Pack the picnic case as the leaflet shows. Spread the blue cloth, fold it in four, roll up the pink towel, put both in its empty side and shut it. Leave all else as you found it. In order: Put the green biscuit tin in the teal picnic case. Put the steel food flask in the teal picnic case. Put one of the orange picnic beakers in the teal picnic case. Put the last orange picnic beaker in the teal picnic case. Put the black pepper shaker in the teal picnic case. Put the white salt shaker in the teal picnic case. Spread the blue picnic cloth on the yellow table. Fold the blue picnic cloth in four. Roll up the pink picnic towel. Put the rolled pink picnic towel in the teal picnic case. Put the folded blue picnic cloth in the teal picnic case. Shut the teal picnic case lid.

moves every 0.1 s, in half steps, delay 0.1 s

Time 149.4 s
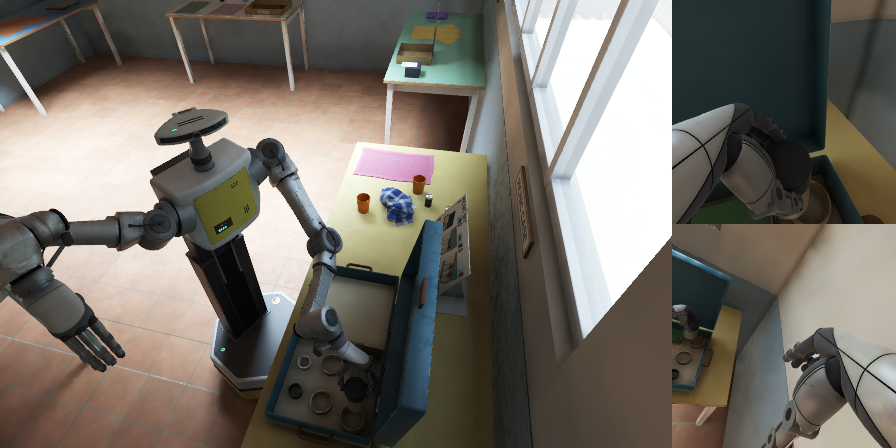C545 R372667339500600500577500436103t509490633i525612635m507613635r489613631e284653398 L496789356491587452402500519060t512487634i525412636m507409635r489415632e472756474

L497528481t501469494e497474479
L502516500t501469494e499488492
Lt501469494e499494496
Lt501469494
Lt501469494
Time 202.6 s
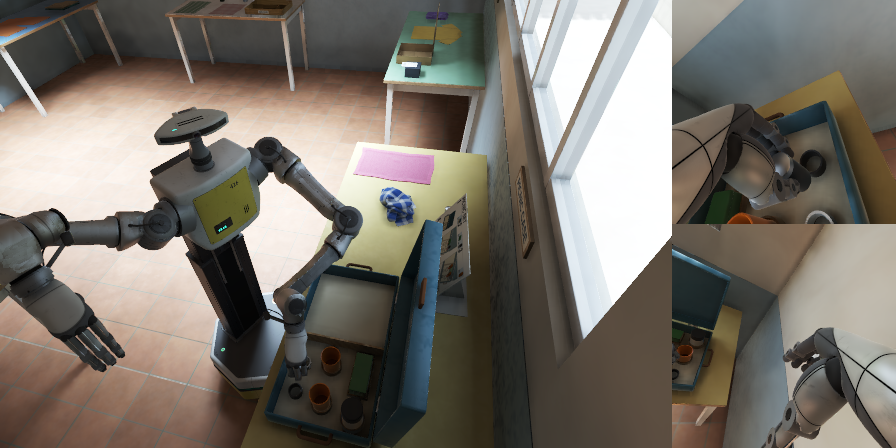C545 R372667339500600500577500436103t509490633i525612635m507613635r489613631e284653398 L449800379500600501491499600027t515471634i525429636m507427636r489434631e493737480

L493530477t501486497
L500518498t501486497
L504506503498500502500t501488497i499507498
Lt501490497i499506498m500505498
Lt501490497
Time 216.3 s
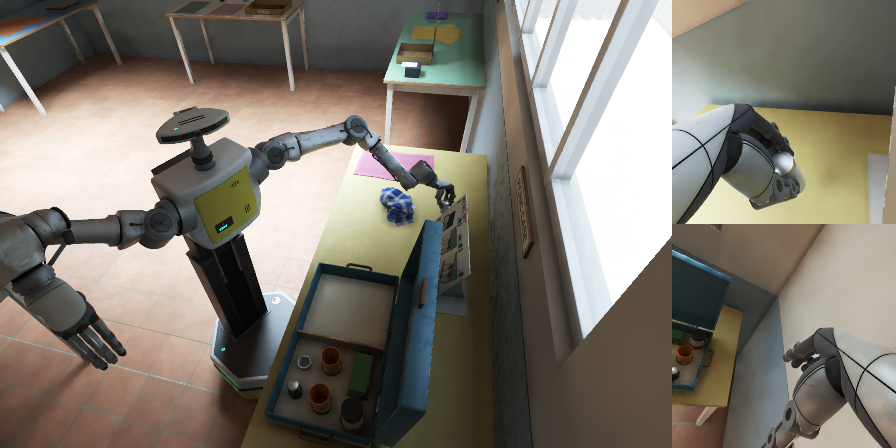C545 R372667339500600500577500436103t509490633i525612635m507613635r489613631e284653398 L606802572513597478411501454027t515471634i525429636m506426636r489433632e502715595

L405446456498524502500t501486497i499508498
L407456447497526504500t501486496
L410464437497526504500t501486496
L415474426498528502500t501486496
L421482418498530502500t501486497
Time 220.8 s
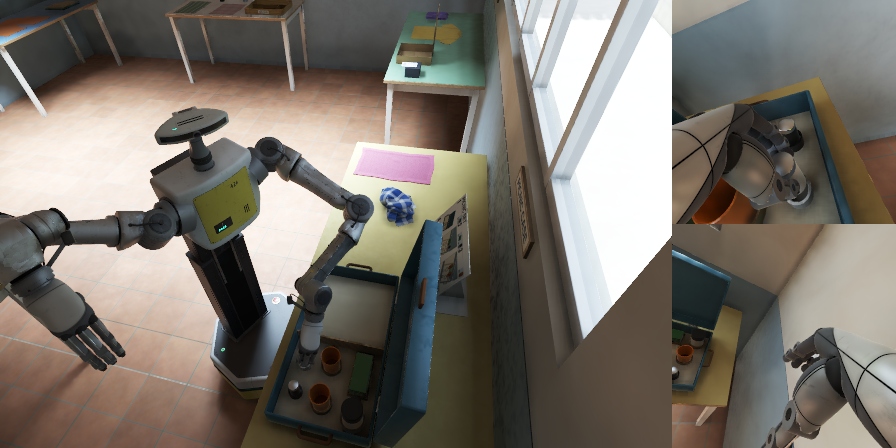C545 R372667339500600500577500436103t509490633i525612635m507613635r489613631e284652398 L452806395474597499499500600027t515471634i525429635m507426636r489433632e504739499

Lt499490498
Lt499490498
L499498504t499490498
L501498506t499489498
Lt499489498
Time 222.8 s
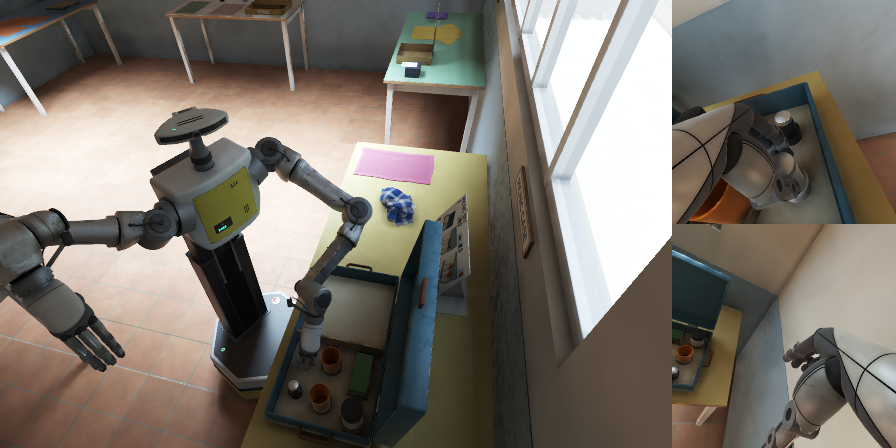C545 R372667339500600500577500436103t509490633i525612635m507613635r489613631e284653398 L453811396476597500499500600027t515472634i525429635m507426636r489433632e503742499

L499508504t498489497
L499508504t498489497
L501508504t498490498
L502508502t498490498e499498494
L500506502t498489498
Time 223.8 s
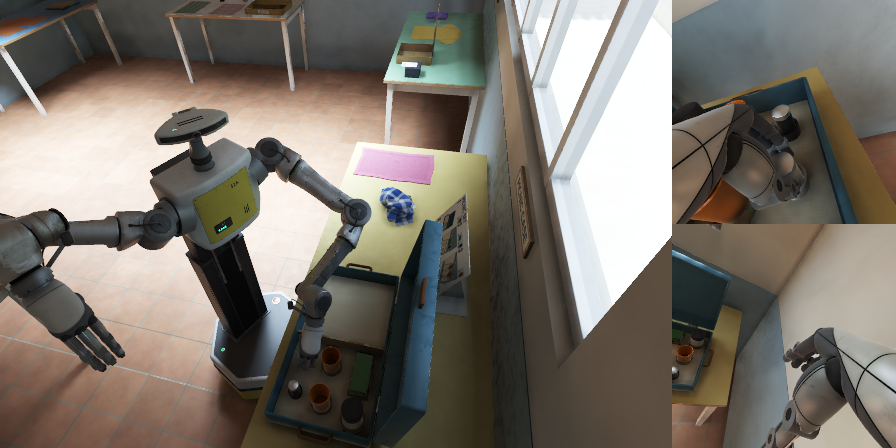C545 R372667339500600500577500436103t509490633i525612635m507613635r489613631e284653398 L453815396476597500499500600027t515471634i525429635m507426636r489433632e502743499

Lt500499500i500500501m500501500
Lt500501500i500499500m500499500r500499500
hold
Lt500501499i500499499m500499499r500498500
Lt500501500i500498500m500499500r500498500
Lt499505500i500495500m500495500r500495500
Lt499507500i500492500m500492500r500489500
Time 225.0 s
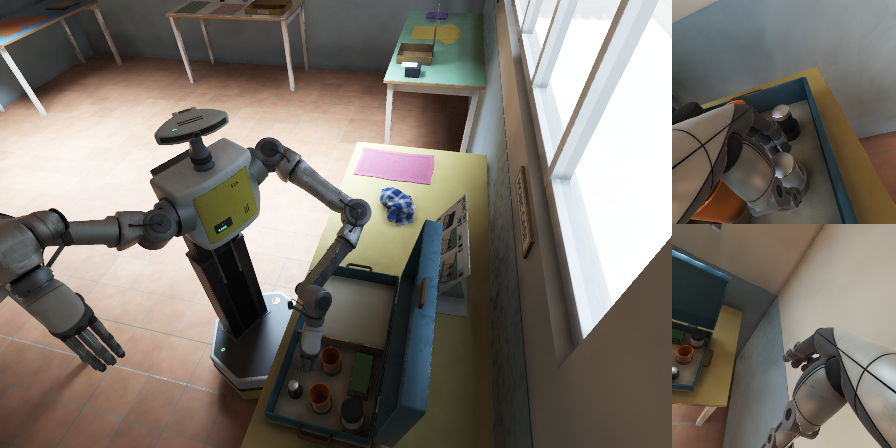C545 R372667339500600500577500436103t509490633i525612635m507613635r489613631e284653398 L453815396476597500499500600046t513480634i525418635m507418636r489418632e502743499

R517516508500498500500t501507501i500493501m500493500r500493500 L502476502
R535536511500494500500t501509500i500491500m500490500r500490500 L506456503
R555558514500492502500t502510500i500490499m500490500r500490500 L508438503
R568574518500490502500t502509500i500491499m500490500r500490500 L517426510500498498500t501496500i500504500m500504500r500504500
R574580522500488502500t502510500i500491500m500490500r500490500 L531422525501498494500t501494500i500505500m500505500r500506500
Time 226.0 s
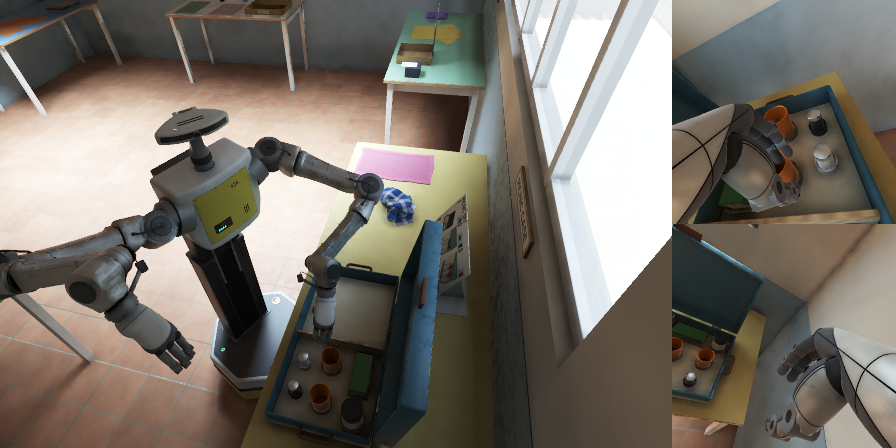C545 R399698346498600501586502449049t513518634i525583635m506583635r489583631e293667379 L469791409484599499493500600032t515474634i525425635m507425635r489426632e514725512

R567588526500488500500t501508500i500495500m500495500r500495500 L574474577504492488500t500497500i500502500m500502500
R565588527498488500500t500502500i500496500m500496500r500496500 L572472577502492488500t500502500i500500501m500500501
R562590531498490500500t500503500 L572472577502490488500
R560590533500490500500t500503500i500497500 L572470577502490488500i500499500
R560588533500490500500t501512498i499493499m500496499 L568472574501492490500m500500499e506456572
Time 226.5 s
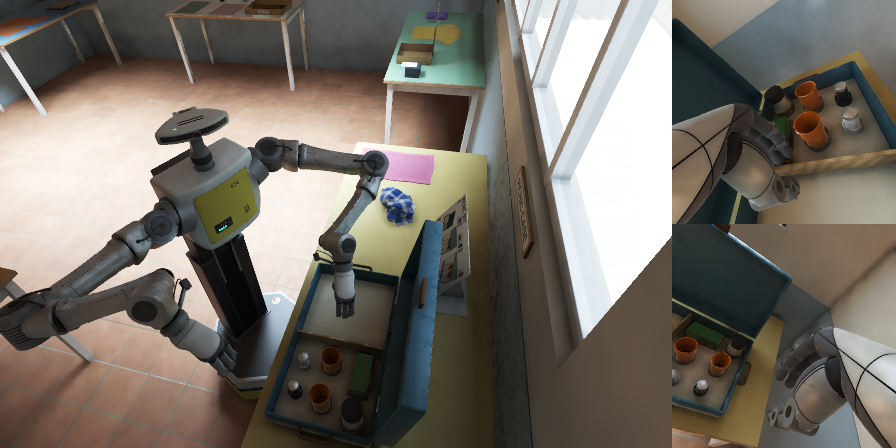C545 R417722352498600502590503457032t515526634i525574635m506574635r489574631e306689363 L488784428494600499484500599030t515472634i525427636m507426636r489426632e520716533

R562588533504490501500t500501500i500499500m501500500 L558478565503492492500
R564586533508488501500i500502500m500501500 L542484546503494494500
R561584537510488501500 L522490527501496496500
R550584547508490503500 L509494511
R527576564500494502500
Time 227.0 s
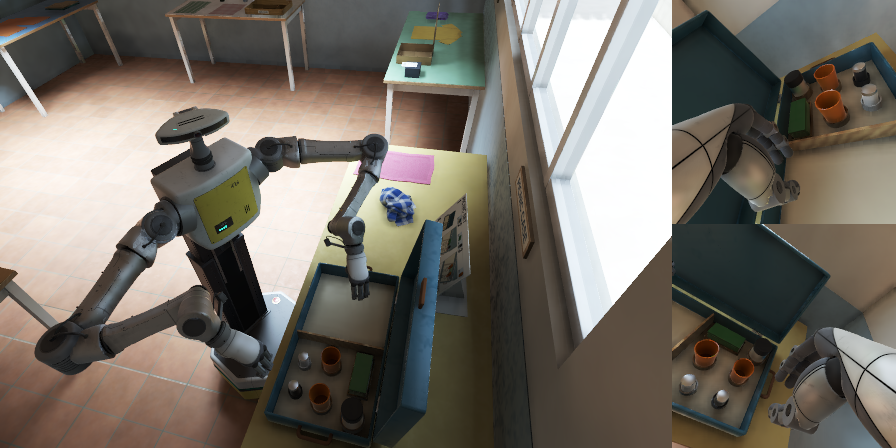C545 R433745361496600507594506467029t515528634i524574635m506574635r489574631e322710356 L500780440500600500479500598030t515472634i525426635m507426635r489426632e520709548

R503564583490496497500 L498498502
R484544583487498492500
R479522566491498491500
R484508540495498493500
hold
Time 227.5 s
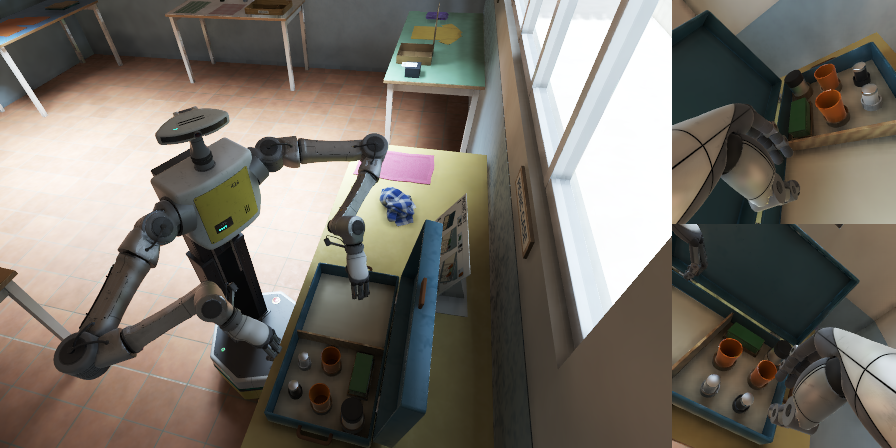C545 R432757378500600500595500469029t515528634i524574635m506574635r489574631e326723357 L499780441500600500479500598030t515472634i525426635m507426635r489426632e520709549

hold
R500500500
hold
B499502501
B498507503
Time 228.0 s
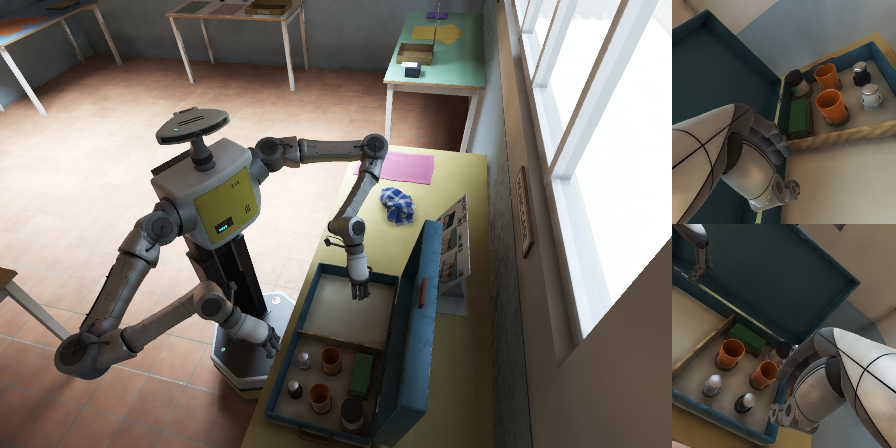C545 R432757379500600500595500470029t515528634i524574635m506574635r489574631e325724358 L500780440500600500479500598030t515472634i525426635m507426635r489426632e520709549

B495516506
L501498506500500500500 B493525509
B490533512
B487541515
B484548518
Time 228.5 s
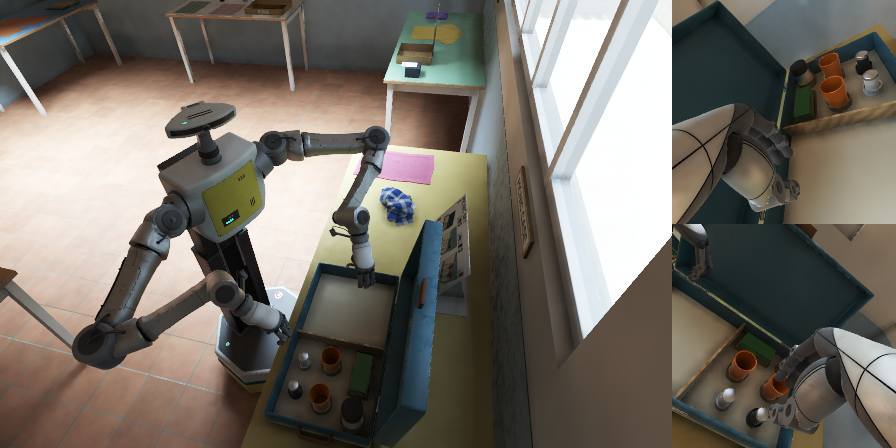C545 R441758392500600500596500472029t515528634i524574635m506574635r489574631e333724365 L506780455500600500476500597030t515472634i525426635m507426635r489426632e523708561

B483554521
L499498504 B481558523
B480563524
B478567525
B478569526
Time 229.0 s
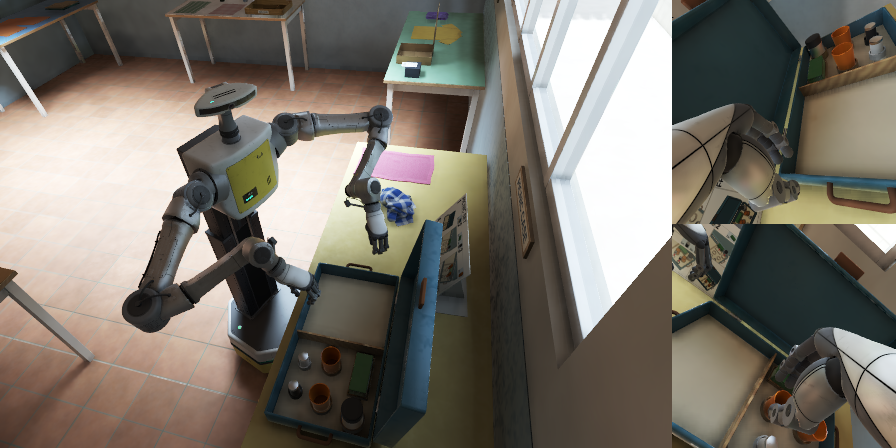C545 R458758423500600500598500479029t515528634i524574635m506574635r489574631e354724391 L519780490500600500469500595030t515472634i525426635m507426635r489426632e529708600

B477570527
B477570527
B477570527
B478567526
B479564524
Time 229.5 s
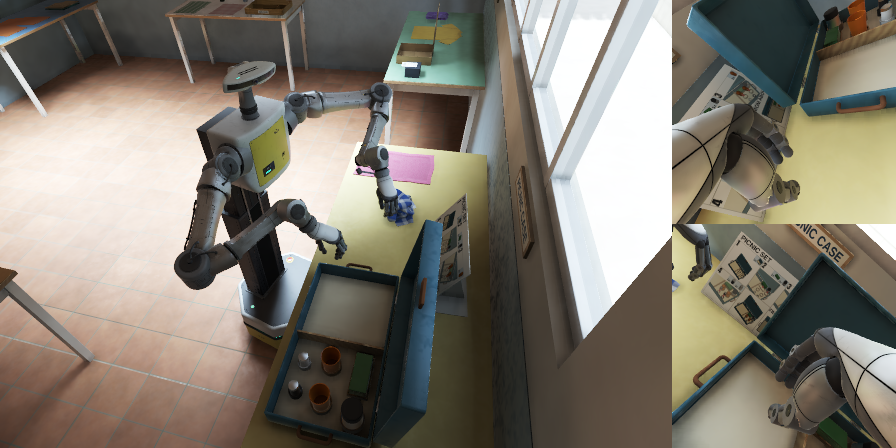C545 R479757467500600500599500489029t515528634i524574635m506574635r489574631e378724425 L534780541500600500460500592030t515472634i525426635m507426635r489426632e533709651

B481560523
B483555521
B484549519
B486542516
B489535513
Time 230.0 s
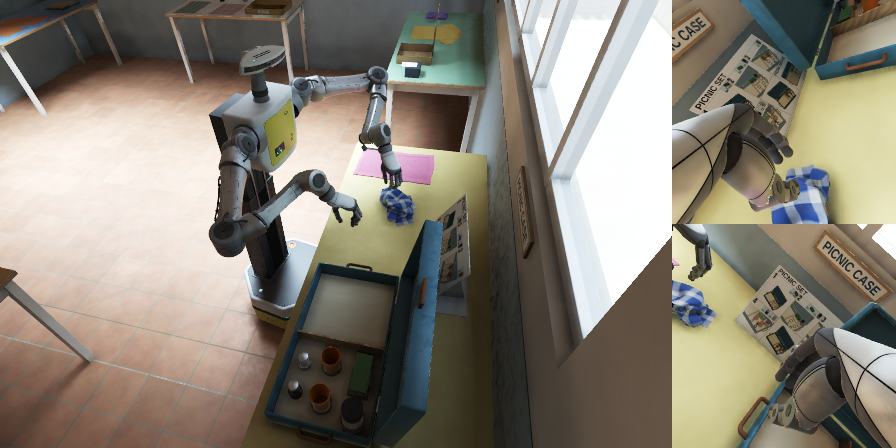C545 R495757509500600500600500497029t515528634i524574635m506574635r489574631e396724456 L543780587500600500452500588030t515472634i525426635m507426635r489426632e532709693

B492527510
B495519507
B497509504
hold
hold
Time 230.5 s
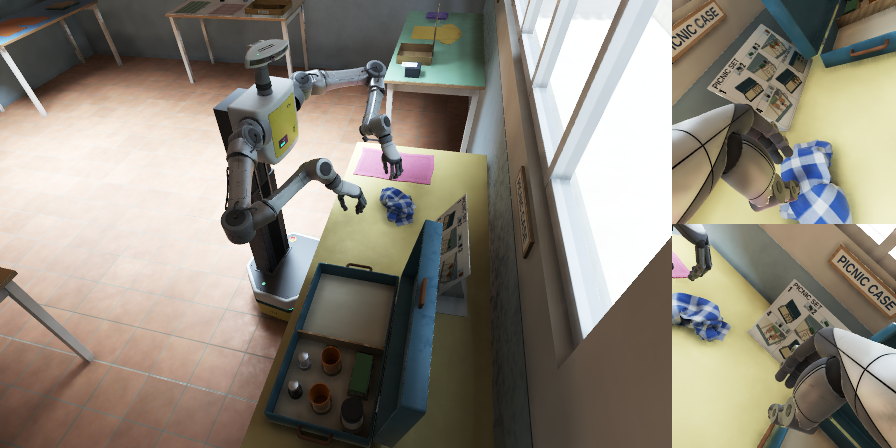C545 R499757523500600500600500500029t515528634i524574635m506574635r489574631e403724469 L545780602500600500450500587030t515472634i525426635m507426635r489426632e531709710

hold
hold
hold
hold
hold
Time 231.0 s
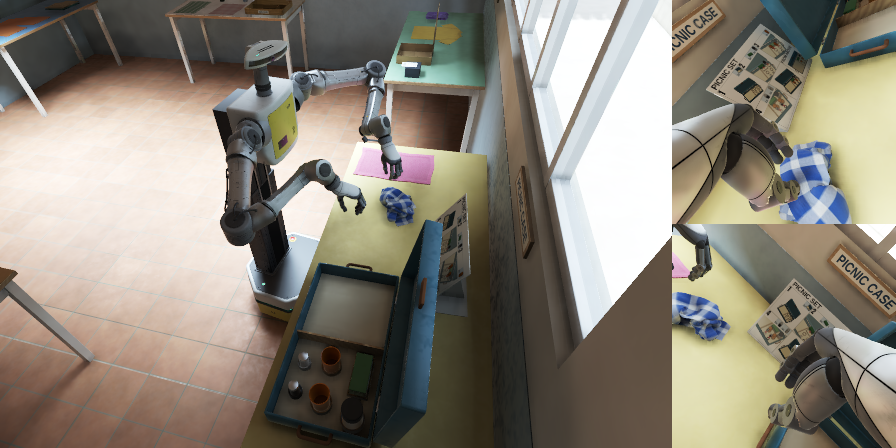C545 R498757522500600500600500500029t515528634i524574635m506574635r489574631e403724469 L544780601500600500450500587030t515472634i525426635m507426635r489426632e531709710

hold
R500500502i500501500 Lt500501500i500501500r500501500
R511506510t500502500i500497500m500497500r500497500 L504502501t500497500i500503500m500503500r500503500
R523516521t501507499m500498500 L514508502i500502500m500501500
R545532537500498500500t500501500i501500500m500499500r500499500 L526516504500502500500t500493499i500504499m500501500
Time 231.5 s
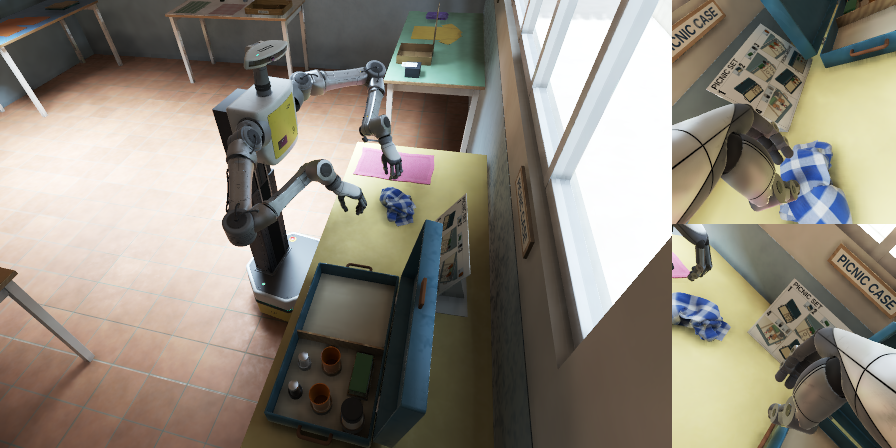C545 R500758523500600500600500500027t515529634i524572635m506572635r489572631e404725469 L545780601500600500450500587027t515471634i525428636m507428635r489428632e531709710

R566544550500496500500t500499500i501500500r500499500 L534520503t500500501i500501500m500501500
R577550559500496500500t500509498i499494499m500497499 L540524504498504500500t500499500i500502500m500501500
R578552561500496498500t500500501i500499500m500499500 L540524504t500494498i499504499m500502499
R578554561498496498500t500502500i500499500m500499500 L540524504t500501500i500499500m500501500
R576554561498496498500t499495501i500502501m500501501 L540524504500502498500
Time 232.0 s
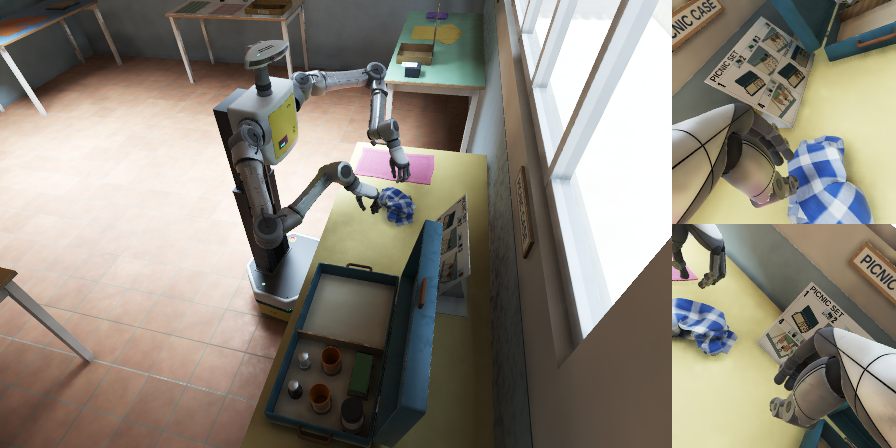C545 R518771536500600501600500503020t516534634i525569635m506570635r489571631e424739477 L555786601500600500452500588018t516465633i524432635m507429634r489429632e531710709

R576554561 L540524504500504498500t499504501
R579552559500496498500i500501500 L540524502
R579552559 L540524502500502500500
R579554559501496496500 L540524502500502500500
R577554559 L540522502
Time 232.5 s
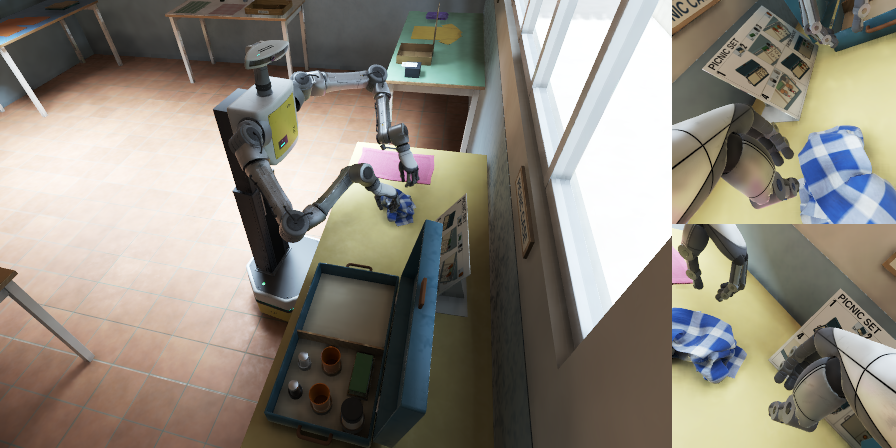C545 R538785552499600500600501506024t515531634i525571635m506571636r489571631e444750492 L566793602500600500454500589024t515470634i525429635m507429635r489429632e532712706

R577554557500496498500e563518567 L540524502498502498500e510500473
R575558555500496498500e559514569 L538530501498504498500e510504471
R569566552e549518569 L536540501
R551580539501498496500 L526560502500502500500
R531588526 L518574501
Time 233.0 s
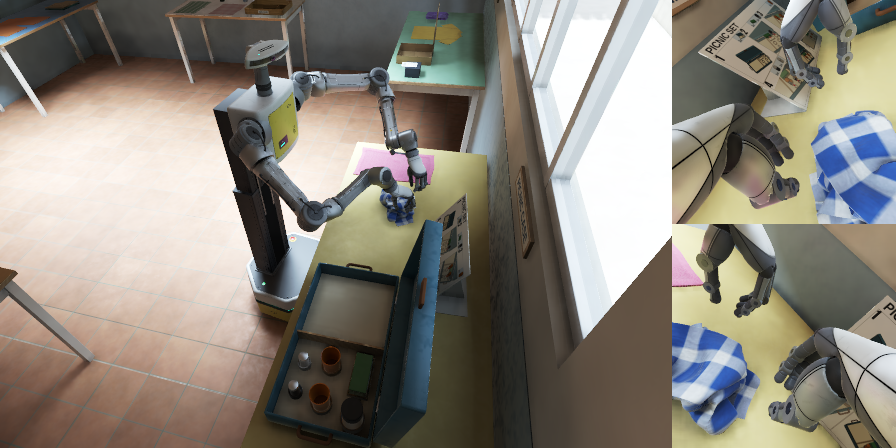C545 R556799565499600500600501509024t515531634i525571635m506571636r489571631e459755510 L575801602500600499457501590024t515470634i525429635m507429635r489429632e534713700

R510576512 L508568501
R500552502 L500548500
R494526497 L498522500
hold
L498498500
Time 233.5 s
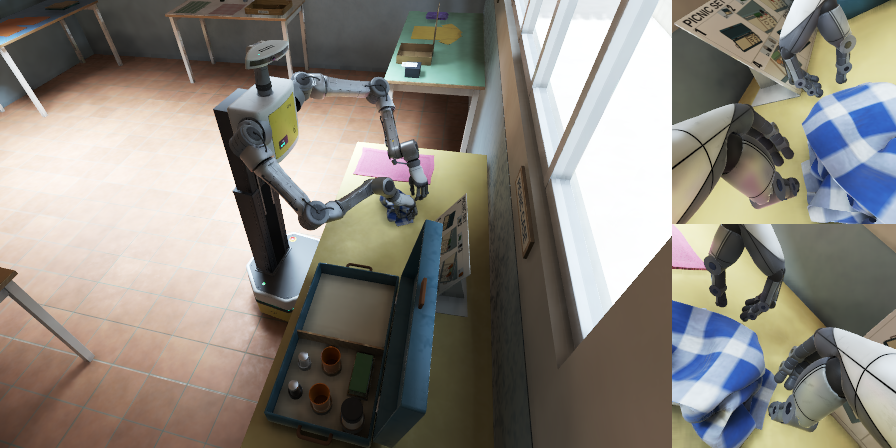C545 R560815569500600500600500510024t515531634i525571635m506571636r489571631e460762518 L578815603500600499457501590024t515470634i525429635m507429635r489429632e534723696

R498498498
hold
hold
L494496497
R496496497 L495496495
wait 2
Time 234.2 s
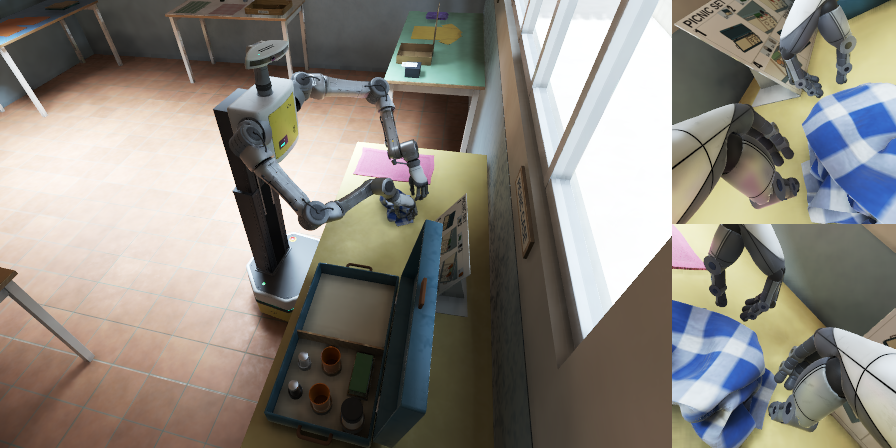C545 R560815569501600500600499509024t515531634i525571635m506571636r489571631e459762518 L578815602500600499457501590024t515470634i525429635m507429635r489429632e534723696

L496498499
hold
R496504499 L496506499500502500500t500499500r500501500
R496518499 L498520500500506500500t500495499i500503499m500501500
R496534499 L498536498500510500500t500499500i500501500
R496542499 L496546497500512498500t500498500i500501500
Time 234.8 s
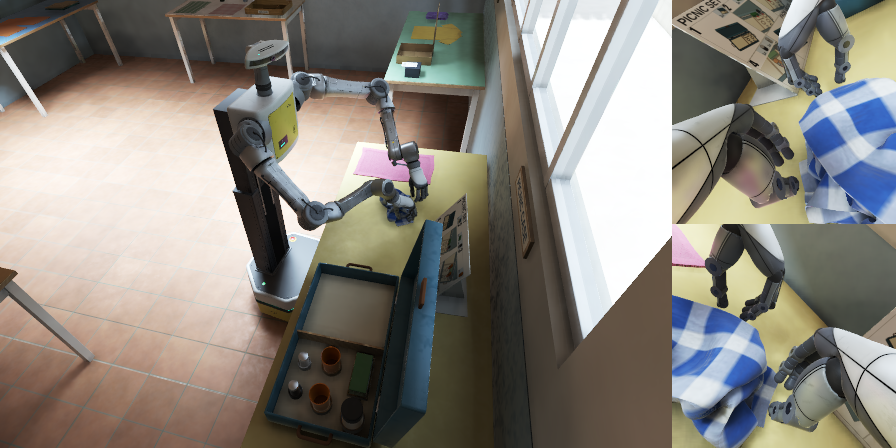C545 R560818568501600500600499509024t515531634i525571635m506571636r489571631e459763519 L578818602500600499459501591020t516467634i525431635m507430635r489430632e534723695

R496540499 L490540497500510498500t500494499i499503500m500501500
R494532503 L484528498500506500500t500501500i500499500m500499500
R493516505 L484514496i500499501m500500501
R494506501 L488504498t499504501
Lm500501500
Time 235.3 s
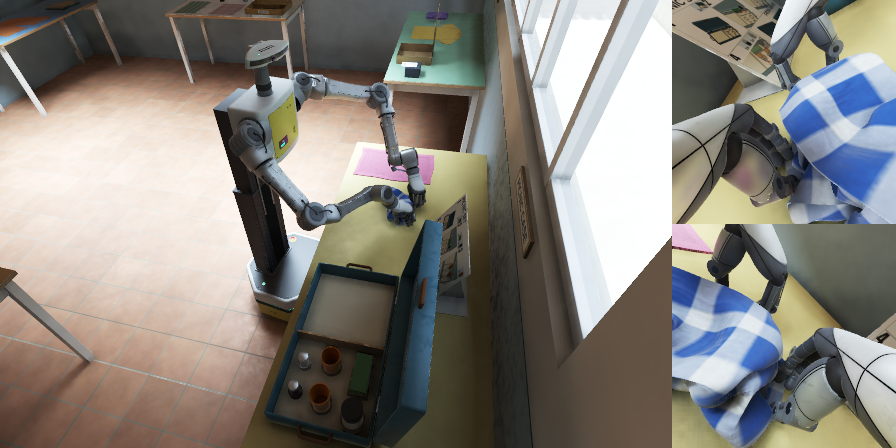C545 R560826569501600500600499510024t515531634i525571635m506571636r489571631e457767522 L577826601500600499465501594020t516467634i524431635m507430636r489430632e534727691

hold
hold
L494500499i501500499
Rm500499499 L492500499
R498502498 L490500499
Rt500499500
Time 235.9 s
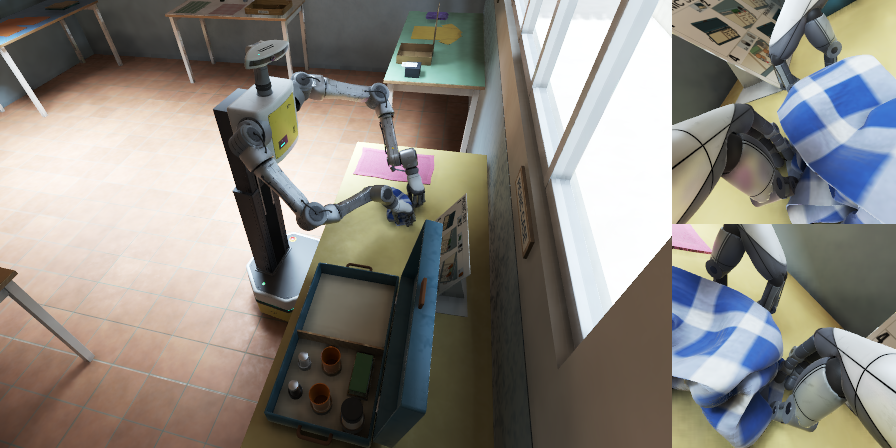C545 R559826569501600500600499510023t515531634i525571635m506570635r489571631e457767522 L576826601500600499465501594021t516468634i525431635m507431635r489430632e533728691

Ri500500501
Rm500501501 L496502499
Li499500501
hold
Rt500503500i500496500m500496500r500496500 Lt500497500i500502500m500503500r500504500
Rt501505500i500494500m500494500r500495500 Lt501496500i500505500m500505500r500506500
Ri500493499m500494499r500495500 L498500500t501495500m500505500r500506500
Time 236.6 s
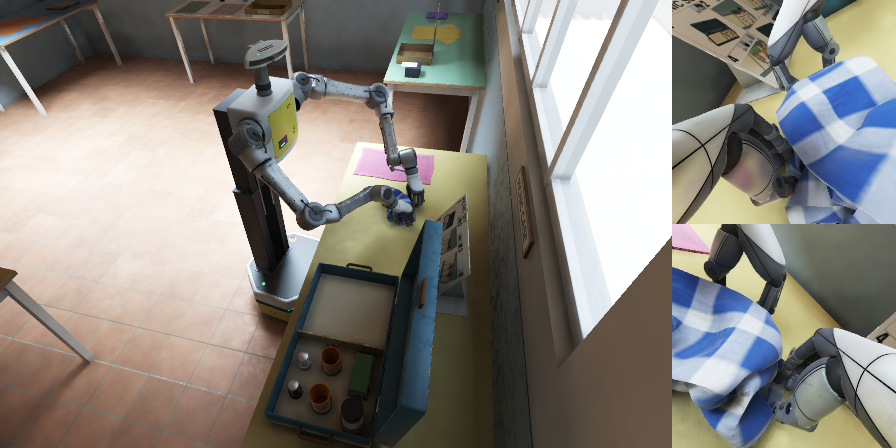C545 R560826569501600500600499510021t515532634i525568636m506569636r489569631e457767522 L575826601500600499465501594018t516467634i525432635m507433635r489432632e533728691

Rt501504500i500493499m500494499r500495500 Lt501496500i500505500m500505500r500506500
Rt501504500i500494500m500495500r500495500 L496502499t501496500i500506500m500505500r500506500
R496502499t501504500i500495500m500496500r500495500 Lt501496500i500506500m500505500r500506500
Rt501504500i500495500m500495500r500495500 Lt501496500i500506500m500505500r500506500
Rt501504500i500494500m500495500r500495500 Lt501495500i500507499m500505500r500506500
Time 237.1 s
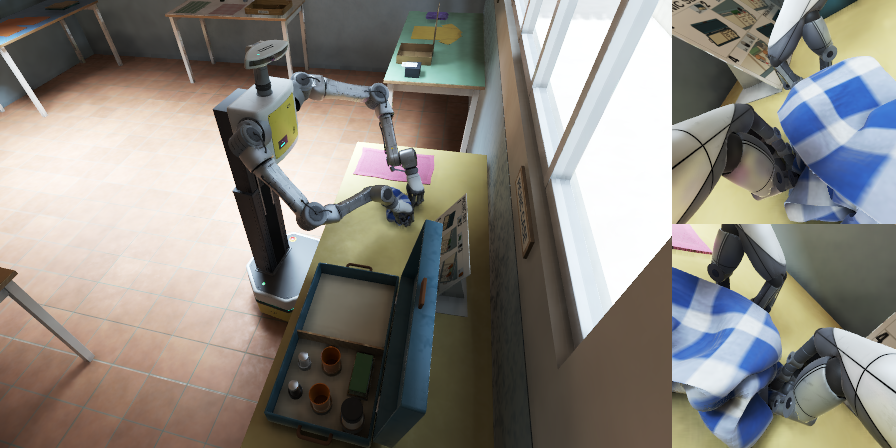C545 R560826569501600500600499509005t516538634i525559636m506560635r489561631e457767522 L575826601500600499465501594005t517461634i525439636m507441635r489442632e533728691

Rt501504500i500494500m500495500r500495500 Lt501495500i500508499m500505500r500506499
R498502500t501505500i500494499m500495500r500494500 Lt501494500i499508498m500506500
R498500500t501506500m500494500r500495500 Lt501493500r500502500
Rt501509497i498494498m500497498 L498502500t501494499i499503499m500501499
R496502497t503528489i495485493m499491495 Lt502480492i497512495m499506496
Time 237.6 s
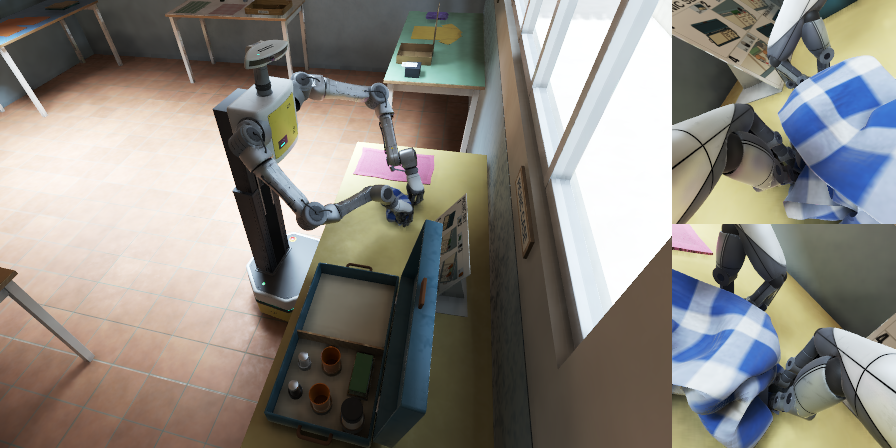C545 R560826569501600500600499510000t517539636i526554636m507555637r489553632e457767522 L575826601500600499465501594000t517458636i526444636m507447636r489449631e533728691

Rt506542478i493477488m499487492 Lt505465483i494521491m499511494
Rt507546475i494473486m499485493 L496500499t507454473i492527486m499515492
Rt507546475m498486493 L496500499t506457475
Rt506545475 Lt505462477
Rt506544475 Lt505465478m500504497
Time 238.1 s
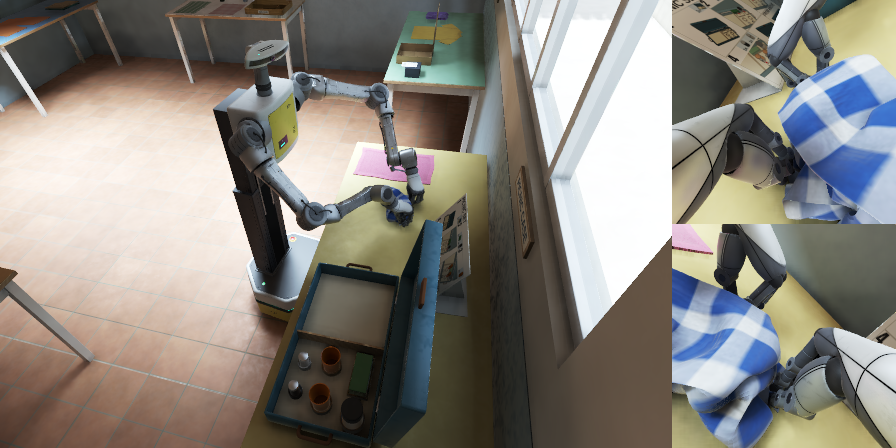C545 R560826569501600500600499510000t517542635i526554636m506553636r489552632e457767522 L575826601500600499465501594000t519448632i527444636m505458630r489449632e533728691

R498502498t506544475 Lt505465478m500502499
Rt506544475 Lt505465478
Rt506544475 Lt505465478
R498496498t506544475 L498494500t504465478i491528486
R499484494t506544475 L502482502t504465478
R500464488t506544475 L507462507t504465478
R499440482t506544475 L511442510t504466478
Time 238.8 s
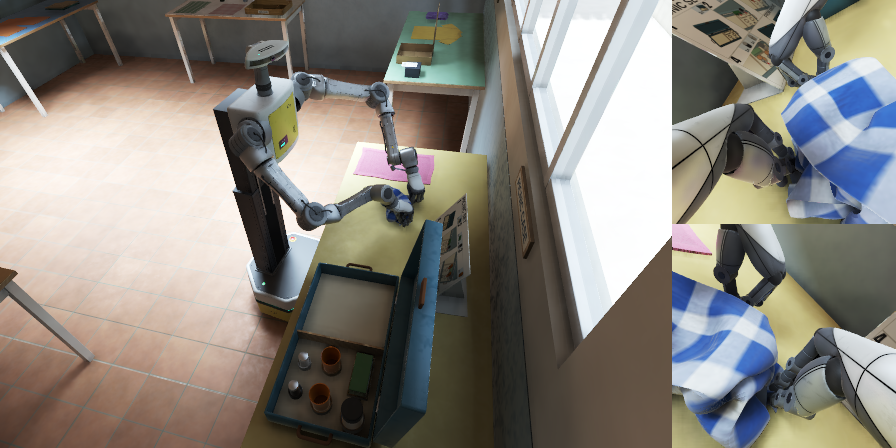C545 R560824568501600500600499509000t517542635i526554636m506553636r489552632e457766521 L576824602500600499465501594000t519447632i527444636m505459630r489449632e534727692

R499436482t506544475 L512436512t504466478
R498450484t506544475 L509450509t504466478
R497470490t506544475 L503470505t504466479
R499486496t506544475 Lt499507503i498504499m501488506r500498500
Rt506544475 L498496500t499507502i498502499m501486506r500496500
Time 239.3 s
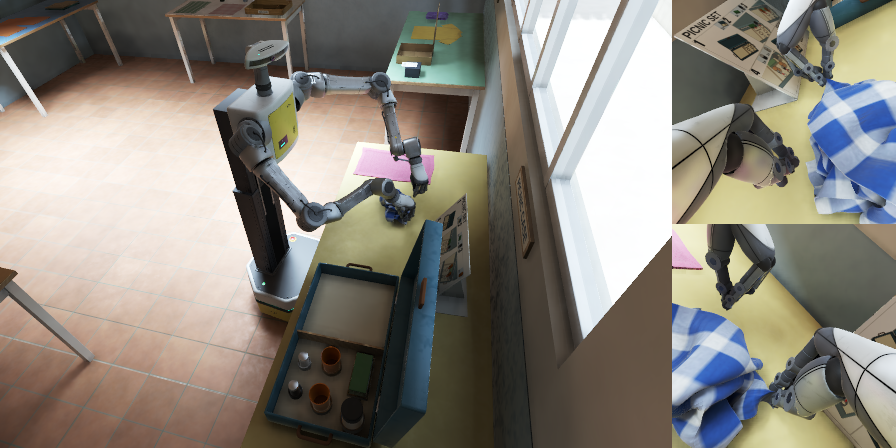C545 R560813565501600500600499509000t517542635i526554636m506553636r489552632e458762516 L579813604500600499465501594000t519447632i527444636m505459630r489449632e535716694

Rt506544475
Rt506544475
Rt506544475 Li499501499
Rt506544475 Lt500499499i499502499m500494503
Rt506544475 L494500499t500500499m500493503
Rt506544475 Lt500501500i500501499
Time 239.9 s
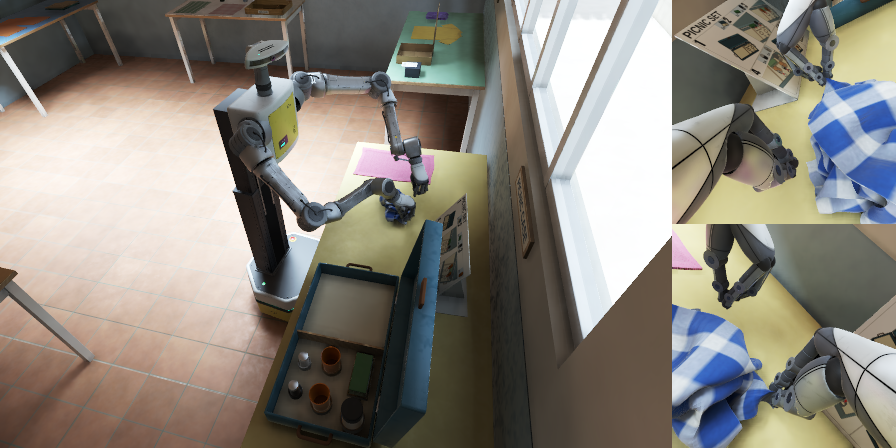C545 R560813565501600500600499509000t517542635i526554636m506553636r489552632e458761516 L579812604500600499465501594000t518452633i526444636m506452632r489445632e535715694

Rt506544475 Lt500500499
Rt506544475 Lt500498499
Rt506544475
Rt506544475 Li501496501
Rt506544475 L494498499504498501500t500502500i501492502m500496501r500496500
Rt506544475 L494500497510498503500t498512500i501487501m500490500r500488500
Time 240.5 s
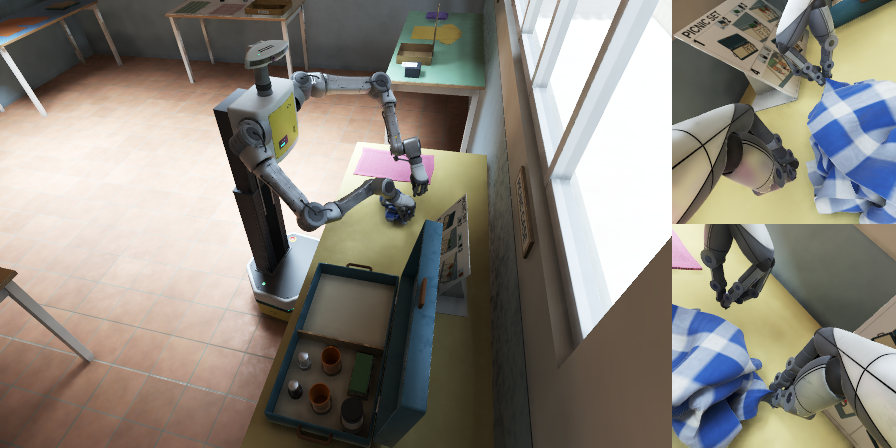C545 R560813565501600500600499509000t517542635i526554636m506553636r489552632e458761516 L579813604500600499465501594000t518455633i526446636m506445635r489445632e535716694

Rt506544475 L493504493517496506500t497517500i502482501m500486500r500490500
Rt506544475 L493506489525496510500i500487499m500487500r500488500
Rt506544475 L491508489531494512500i499493499
Rt506544475 L491506489533494513500
Rt506544475 L489506490531494510500t500500501
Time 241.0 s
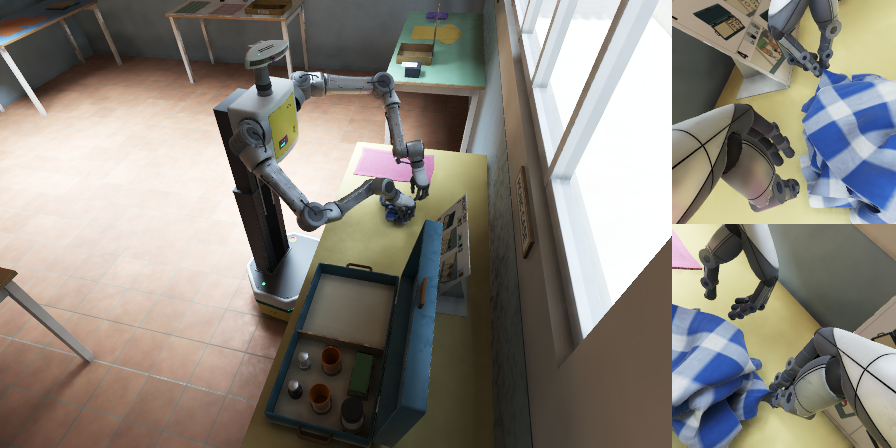C545 R560813565501600500600499509000t517542635i526554636m506553636r489552632e458761516 L578815603493599515462483591027t515471633i526428636m506429635r489429631e538711683

Rt506544475 L491508491529494510500i499500500e503498422
Rt506544475 L489516492521496507500
Rt506544475 L489522492514498504500t500499500i500501500
Rt506544475 L490528499t500499500i500501499
Rt506544475 L490528499
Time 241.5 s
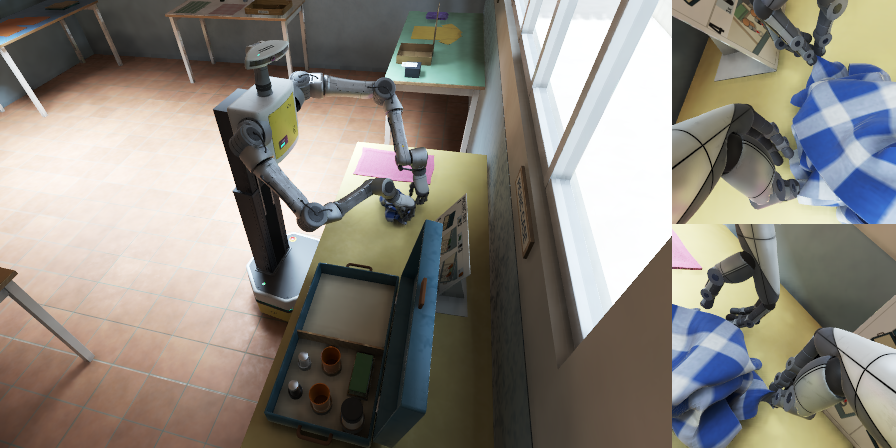C545 R560813564501600500600499509000t517542635i526554636m506553636r489552632e458761516 L576819602483592536461461583027t515471634i525428636m506428636r489428632e539710668

Rt506544475 L492524501t500499500m501501500
Rt506544475 L492516499
Rt506544475 L494508499
Rt506544475 L494502499
Rt506544475
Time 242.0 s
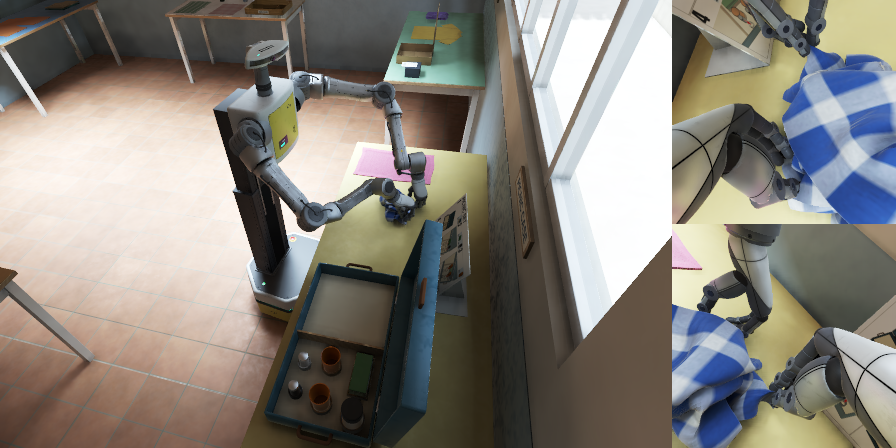C545 R560813565501600500600499509000t517542635i526554636m506553636r489552632e458761516 L575824601484592536461461583025t515470634i525429635m507429636r489428632e538714667

Rt506544475
Rt506544475 Li500500501
Rt506544475
Rt506544475 L498498502
Rt506544475
Rt506544475 Li500499500
Rt506544475
Rt506544475
Rt506544475 Li500498500
Rt506544475 L498500502
Rt506544475
Rt506544475 L498502502
Rt506544475
Rt506544475 L498502498
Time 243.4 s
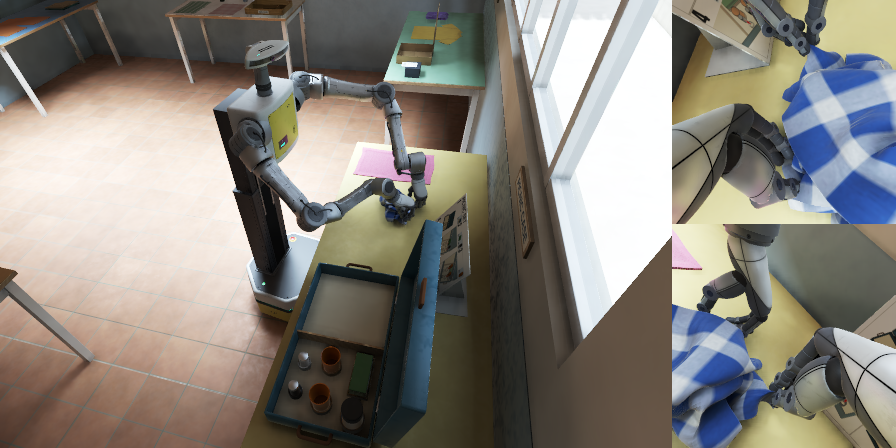C545 R560813565501600500600499509000t517542635i526554636m506553636r489552632e458761516 L575824602484592536461461583025t515470634i525430635m507429636r489428632e538715667

Rt506544475 L502502488
Rt506544475 L504502482i500497501
Rt506544475 L507504481m500499500
Rt506544475 L507506481i501495502
Rt506544475 L507508479i501493502m499498500
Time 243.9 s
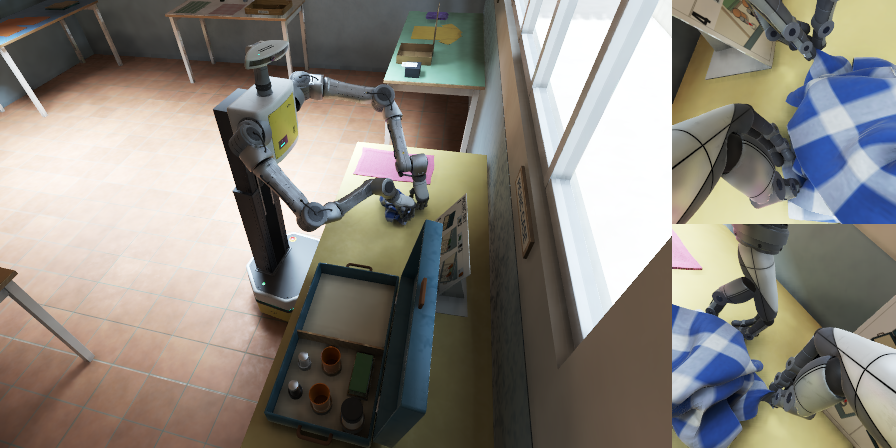C545 R560813565501600500600499509000t517542635i526554636m506553636r489552632e458761516 L576825599484592536461461583023t515470634i524432634m507430635r489428632e538716664

Rt506544475 L504506482i501491502m499497501
Rt506544475 Li501489503m500496502
Rt506544475 Li501488503m500495502
Rt506544475 Li501487503
Rt506544475 Li501486503m500495502
Rt506544475 Li502485503m500494502
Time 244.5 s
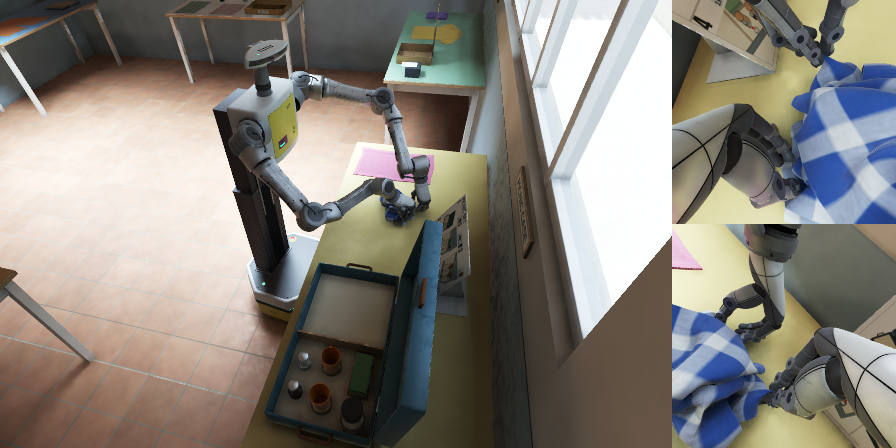C545 R560813565501600500600499509000t517542635i526554636m506553636r489552632e458761516 L578825595484592535461461583022t515470634i524434634m506430635r489428632e537718660

Rt506544475 L498498500500500500500i502484503
Rt506544475 L498496502498500500500i502483503m501494502
Rt506544475 L497496504496502497500i502485502
Rt506544475 L497498508489504494500i501487501
Rt506544475 L497502510479506491500m500501500
